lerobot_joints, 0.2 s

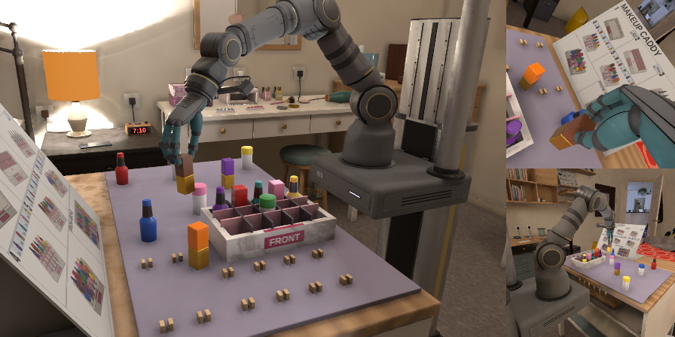R joints 23 33 45 85 -24 35 -1, 592 131 159, 0 -1 -100, 90 43 0, 21, tips 13 28 105, 19 62 107, 3 62 108. Torso joints 471. Base. Camera 767 843 377, -38 -87 -32, -92 39 2
{"j1.pos": 22.6, "j2.pos": 33.5, "j3.pos": 44.5, "j4.pos": 85.0, "j5.pos": -23.5, "j6.pos": 34.6, "j7.pos": -1.3, "grip.pos": 26, "thumb_x.pos": 12.7, "thumb_y.pos": 28.2, "thumb_z.pos": 105.3, "index_x.pos": 19.3, "index_y.pos": 62.1, "index_z.pos": 107.3, "middle_x.pos": 2.7, "middle_y.pos": 62.2, "middle_z.pos": 107.6, "t1.pos": 470.9, "forward.pos": 0.0, "left.pos": 0.0, "turn_left.pos": 0.0}

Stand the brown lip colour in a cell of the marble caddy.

{"j1.pos": 10.2, "j2.pos": 24.2, "j3.pos": 35.2, "j4.pos": 89.1, "j5.pos": -28.6, "j6.pos": 36.1, "j7.pos": 22.4, "grip.pos": 8, "thumb_x.pos": 12.6, "thumb_y.pos": 34.4, "thumb_z.pos": 102.8, "index_x.pos": 19.0, "index_y.pos": 59.1, "index_z.pos": 106.7, "middle_x.pos": 2.9, "middle_y.pos": 58.9, "middle_z.pos": 106.7, "t1.pos": 470.9, "forward.pos": 0.0, "left.pos": -0.2, "turn_left.pos": 0.0}
